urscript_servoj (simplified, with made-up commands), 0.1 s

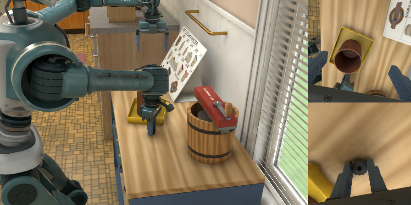R joints 79 2 -114 68 -91 63 -64, 469 20 17, -1 0 -100, -74 -68 0, 26. L joints 107 32 -108 64 -73 89 -83, 584 244 290, 0 0 -100, 92 -39 0, 110. Torso joints 412. Base. Camera -91 -1069 786, 41 79 -46, 89 -46 1
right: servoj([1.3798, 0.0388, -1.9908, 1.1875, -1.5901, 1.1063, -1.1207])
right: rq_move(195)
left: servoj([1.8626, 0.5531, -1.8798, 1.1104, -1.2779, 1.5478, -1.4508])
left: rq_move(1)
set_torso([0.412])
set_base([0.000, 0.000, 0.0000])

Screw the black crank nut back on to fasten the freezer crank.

right: servoj([1.3965, 0.0492, -1.9854, 1.2099, -1.5851, 1.1162, -1.1227])
right: rq_move(253)
set_base([0.000, 0.000, -0.0003])
